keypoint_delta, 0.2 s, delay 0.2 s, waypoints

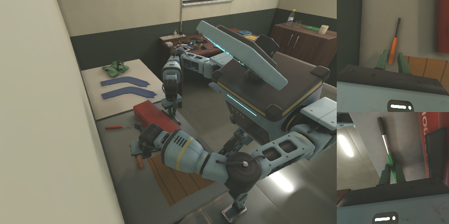R 18 706 838, 4 100 3, -89 5 -45, 15. L -133 658 501, -33 89 30, 91 21 37, 28. Base. Camera 719, -1 64 77, 100 1 0

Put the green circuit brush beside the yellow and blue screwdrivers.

R499473500497500498507500502 L491526505 B500500500
